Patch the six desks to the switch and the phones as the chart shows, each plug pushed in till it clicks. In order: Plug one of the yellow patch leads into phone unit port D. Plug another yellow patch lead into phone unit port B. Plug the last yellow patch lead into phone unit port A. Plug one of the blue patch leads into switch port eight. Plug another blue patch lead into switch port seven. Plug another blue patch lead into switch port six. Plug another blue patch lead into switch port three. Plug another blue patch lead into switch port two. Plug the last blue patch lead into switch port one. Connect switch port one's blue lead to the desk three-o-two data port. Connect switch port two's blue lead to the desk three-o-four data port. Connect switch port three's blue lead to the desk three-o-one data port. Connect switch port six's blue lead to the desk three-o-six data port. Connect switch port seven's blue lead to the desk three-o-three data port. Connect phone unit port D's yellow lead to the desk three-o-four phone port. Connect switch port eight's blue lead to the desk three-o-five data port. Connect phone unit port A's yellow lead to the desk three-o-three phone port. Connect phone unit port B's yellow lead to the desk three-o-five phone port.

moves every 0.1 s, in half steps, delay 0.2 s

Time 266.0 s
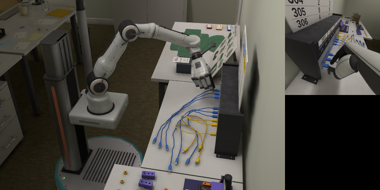C533 R596759660547587488476500403006t521547676i522586678m509561605r486557593l469555585e475672673

R431418515
R434414515
R435414513
R437414514
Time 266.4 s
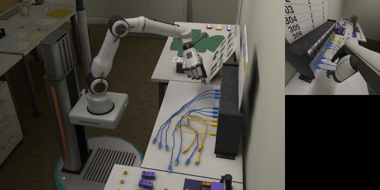C533 R583743663548587489477500403026t521534676i521600678m509562605r486557593l469555585e461664671

R440418512
R451432509
R466454505
R482478503
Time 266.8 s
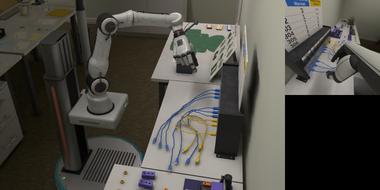C533 R569725667548587489477500403027t521533676i521600678m509562605r486557593l469555585e447660667

R494492501
hold
hold
hold
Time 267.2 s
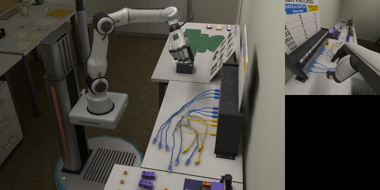C533 R565719668547587489476500403027t521533676i521600678m509562605r486557593l469555585e444659666

hold
R498498496
hold
R498500496
hold
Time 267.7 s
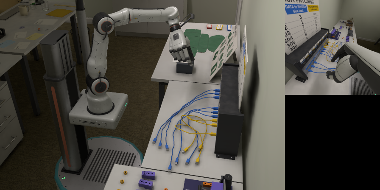C533 R565719667547587488476500403027t521533676i521600678m509562605r486557593l469555585e444659666

hold
hold
B499497500
B496489500
B491478500
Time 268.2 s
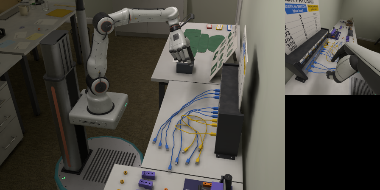C533 R565719667547587488476500403027t521533676i521600678m509562605r486557593l469555585e444659666

R496496495 B486466500
B482457500
B478449500
B476444500
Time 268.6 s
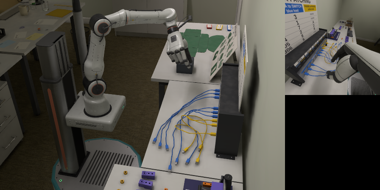C533 R560719660547587488476500403027t521533676i521600678m509562605r486557593l469555585e439659659

B476442500
B476442500
B477444500
B479449500
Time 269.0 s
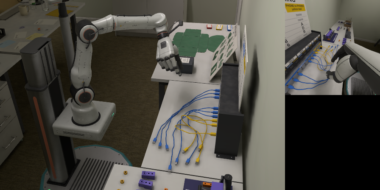C533 R544719639547587488476500403027t521533676i521600678m509562605r486557593l469555585e423659638

B482457500
B486466500
B490476500
B495488500
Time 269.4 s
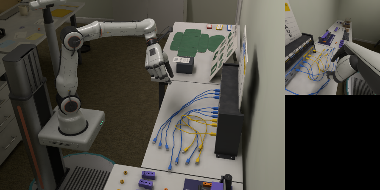C533 R530719619547587489476500403027t521533676i521600678m509562605r486557593l469555585e409659619

hold
hold
hold
hold
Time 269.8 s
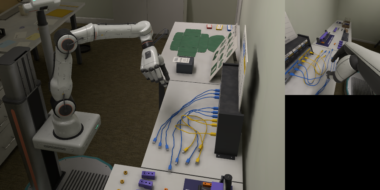C533 R525719614547587489476500403027t521533676i521600678m509562605r486557593l469555585e404659613

hold
R498502499
R498514499e500516500
R498530499e500532500
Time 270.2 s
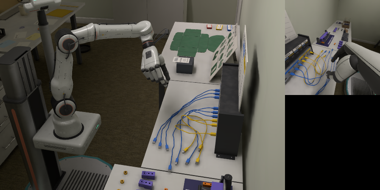C533 R526719614547587488476500403027t521533676i521600678m509562605r486557593l469555585e405659613

R499542497e500542500
R499550497e500542500
R497548498e500540500
R497540498e498540499
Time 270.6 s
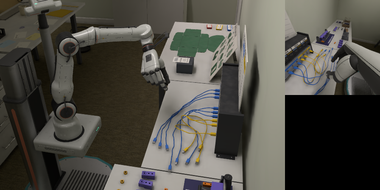C533 R526725614547587488476500403027t521533676i521600678m509562605r486557593l469555585e405664613

R498536499e498542499
R498540499e500542500
R498538499e500542500
R499538497e500540500
